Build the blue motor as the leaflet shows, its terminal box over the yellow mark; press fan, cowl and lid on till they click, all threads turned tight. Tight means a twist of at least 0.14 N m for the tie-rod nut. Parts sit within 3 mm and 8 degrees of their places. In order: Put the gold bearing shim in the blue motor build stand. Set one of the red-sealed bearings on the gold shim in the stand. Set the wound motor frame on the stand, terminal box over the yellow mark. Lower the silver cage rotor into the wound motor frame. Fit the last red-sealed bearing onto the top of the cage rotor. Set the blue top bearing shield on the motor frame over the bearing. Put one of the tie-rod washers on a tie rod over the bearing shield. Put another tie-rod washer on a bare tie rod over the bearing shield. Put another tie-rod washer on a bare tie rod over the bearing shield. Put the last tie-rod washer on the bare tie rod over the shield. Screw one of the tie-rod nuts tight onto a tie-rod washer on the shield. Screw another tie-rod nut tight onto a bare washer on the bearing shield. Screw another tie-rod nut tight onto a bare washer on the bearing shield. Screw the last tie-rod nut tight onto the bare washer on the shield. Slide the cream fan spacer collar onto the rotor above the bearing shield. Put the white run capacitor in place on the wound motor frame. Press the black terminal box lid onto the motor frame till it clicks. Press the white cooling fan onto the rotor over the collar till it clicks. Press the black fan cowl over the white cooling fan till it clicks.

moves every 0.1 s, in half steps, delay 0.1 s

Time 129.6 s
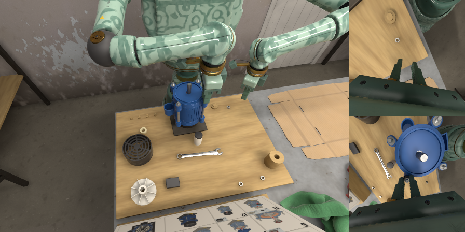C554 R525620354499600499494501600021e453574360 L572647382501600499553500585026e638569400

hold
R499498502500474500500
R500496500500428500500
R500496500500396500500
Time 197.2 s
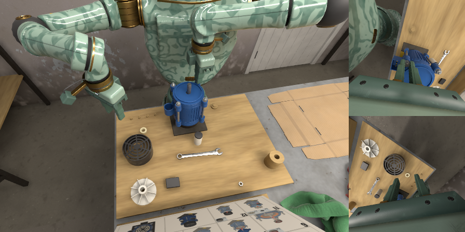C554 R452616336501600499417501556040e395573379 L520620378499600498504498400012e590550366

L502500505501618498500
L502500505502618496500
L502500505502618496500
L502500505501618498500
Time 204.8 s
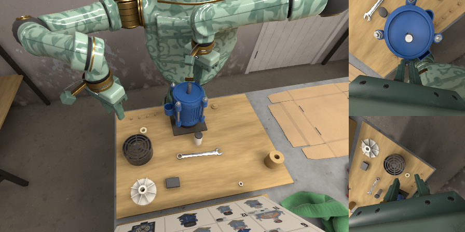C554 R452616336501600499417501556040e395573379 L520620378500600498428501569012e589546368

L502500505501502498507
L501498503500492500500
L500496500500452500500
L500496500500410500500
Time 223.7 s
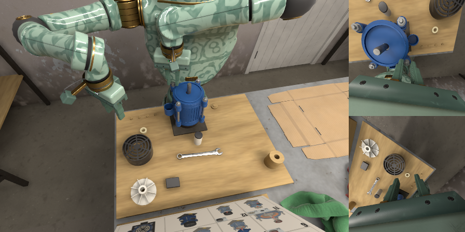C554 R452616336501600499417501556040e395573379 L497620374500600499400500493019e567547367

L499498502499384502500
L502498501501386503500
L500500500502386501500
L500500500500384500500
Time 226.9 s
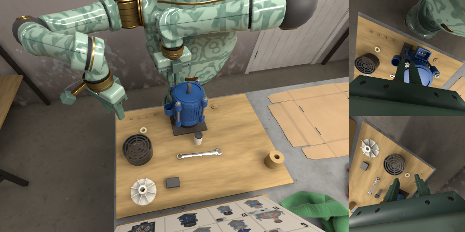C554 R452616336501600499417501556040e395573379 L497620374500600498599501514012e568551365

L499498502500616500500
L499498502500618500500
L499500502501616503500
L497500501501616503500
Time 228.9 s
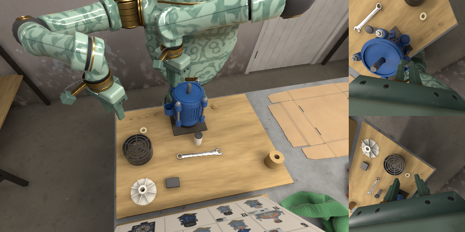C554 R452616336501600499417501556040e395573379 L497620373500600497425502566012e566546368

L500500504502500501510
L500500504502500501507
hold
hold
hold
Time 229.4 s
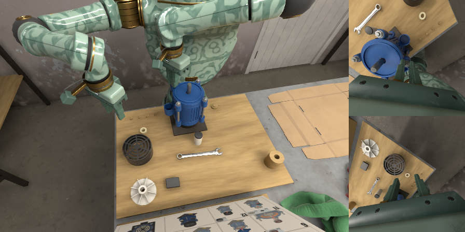C554 R452616336501600499417501556040e395573379 L496620374500600498426502567019e566546368

L501500503502498501500
L501500503502490501500
L501498503502450501500
L501498503502408501500
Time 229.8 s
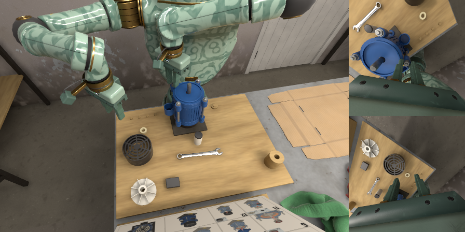C554 R452616336501600499417501556040e395573379 L497620374500600499416501554019e567547367

L502498501500388500500
L500498500500386500500
L500498500499386502500
L499498502499384502500
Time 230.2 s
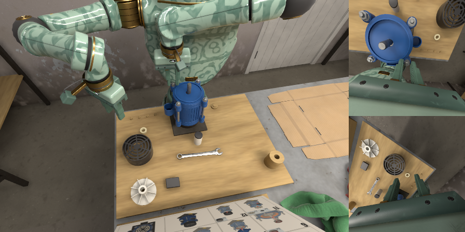C554 R452616336501600499417501556040e395573379 L497620374500600498404500472019e567547367

L501500503499384502500
L500500500502386501500
L500500500502384501500
L500498500499384502500
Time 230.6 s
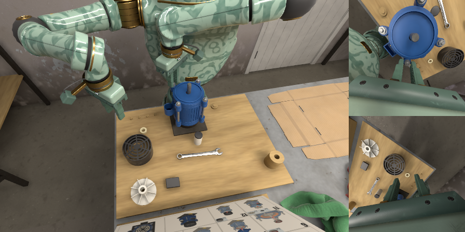C554 R452616336501600499417501556040e395573379 L497620374500600499460499408019e567548367

L501498503499386502500
L499498502500386500500
L500500500500384500500
L500500500500384500500
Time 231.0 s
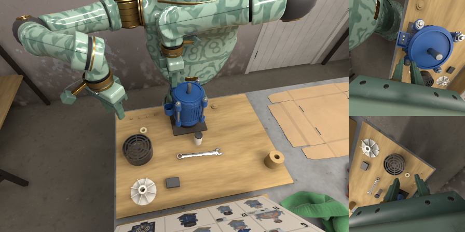C554 R452616336501600499417501556040e395573379 L497620374500600498544499410019e567548367

L501500503500384500500e505512493
L501498503499386502500
L500500500499386502500
L500500500502384501500
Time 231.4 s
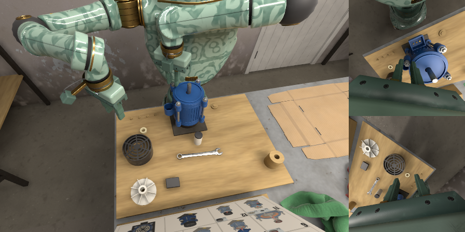C554 R452616336501600499417501556040e395573379 L497620374500600498597500476019e567550366

L499500502502384501500
L501498503500386500500
L502498501500386500500
L500500500500384500500
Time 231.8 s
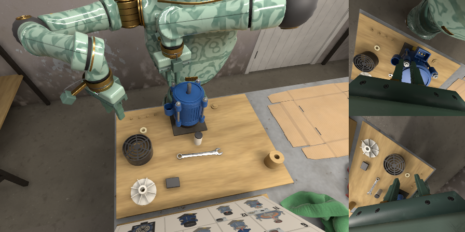C554 R452616336501600499417501556040e395573379 L497620374500600499574501568019e568552365

L500502500500384500500
L499502502500392500500
L501500503500434500500
L502500501499478502481
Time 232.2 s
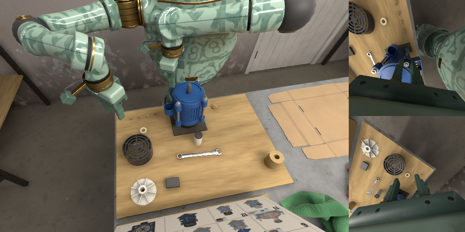C554 R452616336501600499417501556040e395573379 L497620374500600499521501598019e568554364

hold
L500500500500500500500
hold
L500500504500508500500
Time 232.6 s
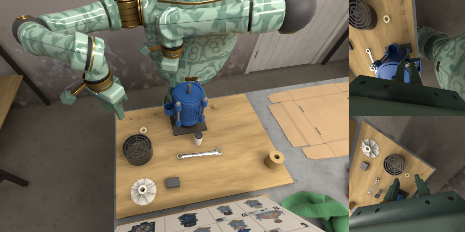C554 R452616336501600499417501556040e395573379 L497620374500600498520502598012e568554364

L500500504500548500500
L500500504501590498500
L500500504501610498500
L501500503501616498500
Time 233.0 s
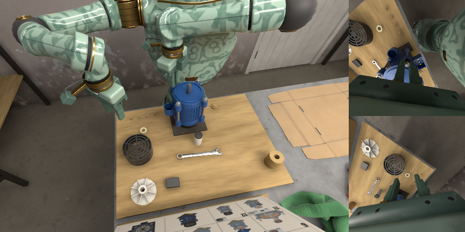C554 R452616336501600499417501556040e395573379 L497620374500600498568501573012e568552365

L501500503500616500500
L501500503498614499500
L501500503498614499500
L499500502498614499500
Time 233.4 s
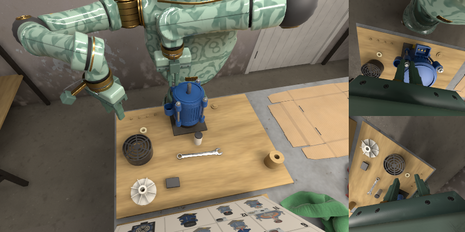C554 R452616336501600499417501556040e395573379 L497620374500600498600500495012e567550366

L499500502500614500500
L499500502502614501500
L499500502502614501500
L498500504502614501500
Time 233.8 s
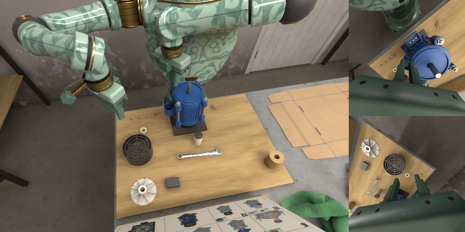C554 R452616336501600499417501556040e395573379 L497620374500600498562498422012e567549366

L498500504502614501500
L498500504502614501500
L498500504500614500500
L498500504500614500500
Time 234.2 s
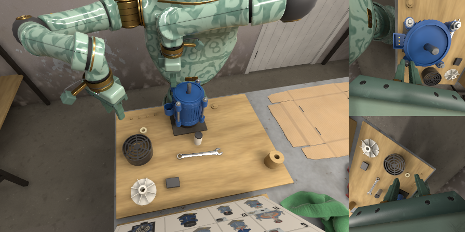C554 R452616336501600499417501556040e395573379 L497620374500600498481498402012e567548367

L498500504500614500500
L498500504500614500500
L498500504501614498500
L498500504501612498500
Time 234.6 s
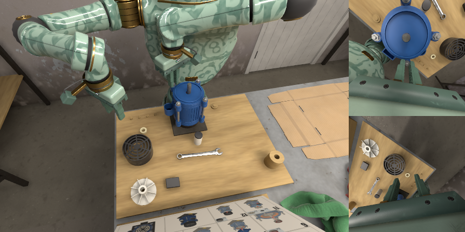C554 R452616336501600499417501556040e395573379 L497620373500600498408499460012e567547367

L498498504500612500500
L500498504500606500500
L500498504500566500500
L500500504500524500500
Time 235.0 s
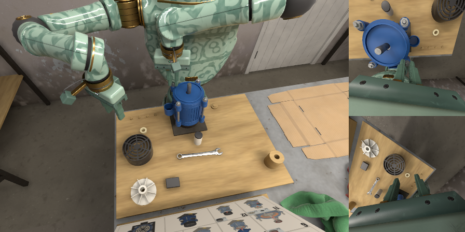C554 R452616336501600499417501556040e395573379 L497620373500600498402501519012e567546367

hold
hold
L500500504502500501510
L500500504502500501507
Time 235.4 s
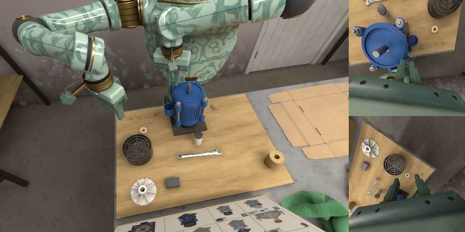C554 R452616336501600499417501556040e395573379 L497620374500600498402501520021e566546368

hold
hold
L499500502502474501500
L499498502501430503500
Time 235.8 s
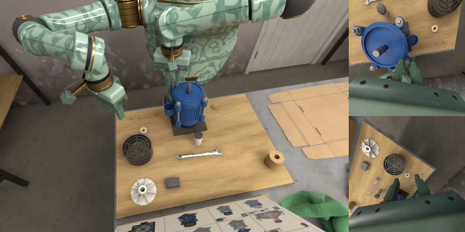C554 R452616336501600499417501556040e395573379 L497620374500600499400500506019e567547367

L500496500499398502500
L500498500500388500500
L500498500502390501500
L500500500501390503500
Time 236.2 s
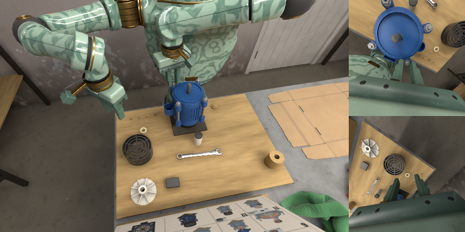C554 R452616336501600499417501556040e395573379 L497620374500600499421499438019e567547367

L502500501499390502500
L501498503500390500500
L499498502500388500500
L499500502500388500500
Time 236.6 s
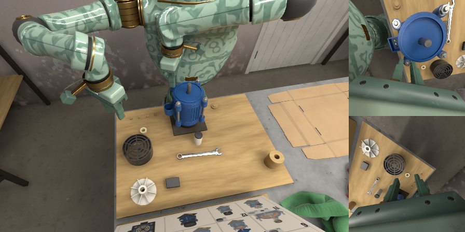C554 R452616336501600499417501556040e395573379 L497620374500600499493499400019e567547367

L500500500499390502500
L500498500499390502500
L501498503502390501500
L501500503502390501500
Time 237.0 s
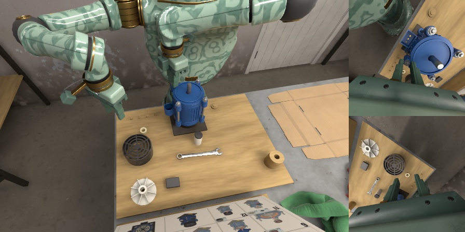C554 R452616336501600499417501556040e395573379 L497620374500600499569499428019e567548366

L500500500500388500500
L500500500500388500500
L499500502500390500500
L502498501500390500500
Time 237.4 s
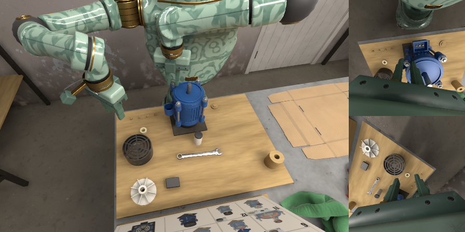C554 R452616336501600499417501556040e395573379 L497620374500600499600500504019e567549366

L502500501500390500500e504510495
L501502503500390500500
L499502502500414500500
L499502502500458500500
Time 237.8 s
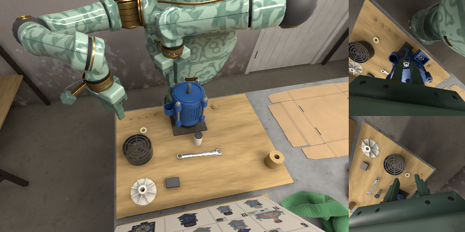C554 R452616336501600499417501556040e395573379 L497620374500600499567501574019e567551365

L500502500500490500481
hold
hold
hold
L501500503500524500500
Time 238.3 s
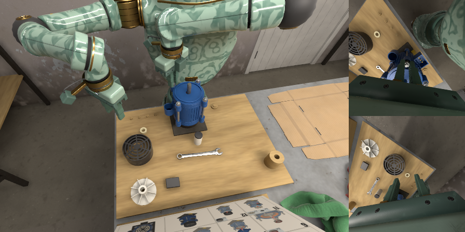C554 R452616336501600499417501556040e395573379 L496620374500600499566501575012e567551365

L501500503500568500500
L502500501500598500500
L502500501500606500500
L502500501500606500500
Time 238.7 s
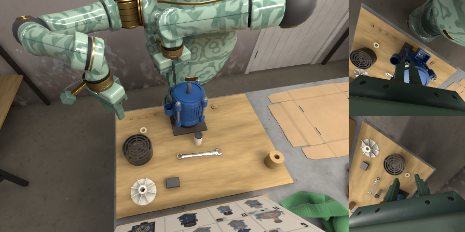C554 R452616336501600499417501556040e395573379 L497620374500600499595501530012e567550366

L500500500498606499500
L500498500498608499500
L500500500500610500500
L498500499501610503500
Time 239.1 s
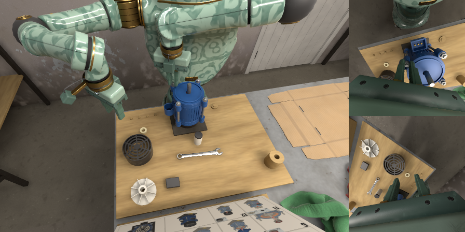C554 R452616336501600499417501556040e395573379 L497620374501600498583498444012e566548367

L497500501501608503500
L497502501501608503500
L497502501502608501500
L497502503502610501500
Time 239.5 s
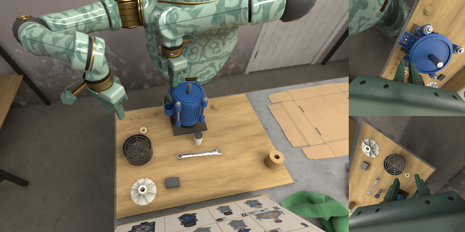C554 R453616336501600499417501556040e395573379 L497620374501600498526497403012e567547367

L497502503502610501500
L497502503502608501500
L496500505502606501500
L496500505503608499500
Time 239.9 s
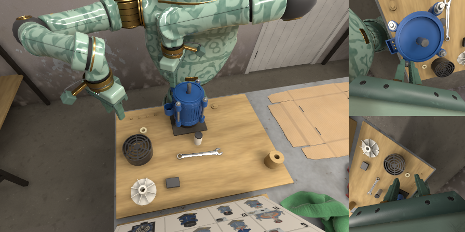C554 R453616336501600499417501556040e395573379 L497620373500600498447498415012e567547367

L498500506501608498500
L498500506500608500500
L498500506500608500500
L499500506501608498500
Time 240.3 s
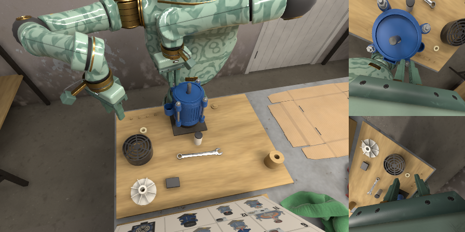C554 R452616336501600499417501556040e395573379 L497620373500600498402499480012e567546367

L499500506503608499500
L499502506504586502500
L500502504502544501500
hold
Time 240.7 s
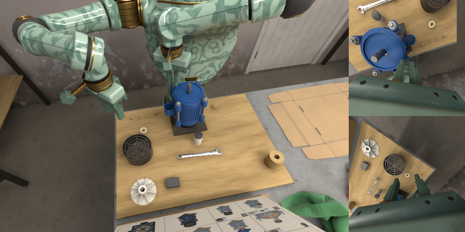C554 R452616336501600499417501556040e395573379 L497620374500600498411501545013e567546368

hold
L498502504502502501510
L498502504502502501503
hold
